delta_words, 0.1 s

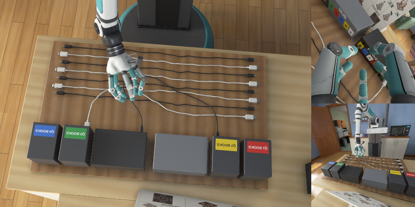R -84 1240 443, 29 56 -78, -95 26 -17, 50, tips 0 -33 147, 32 -10 147, 20 27 147, -20 27 147, -32 -10 147. Base. Camera 1412, 0 95 31, 100 0 0

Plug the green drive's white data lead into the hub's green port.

R right 53 up 3 near 3 tipaway 1 ccw 10 open 1t500499500i500500500m501500500r500500500l500500500
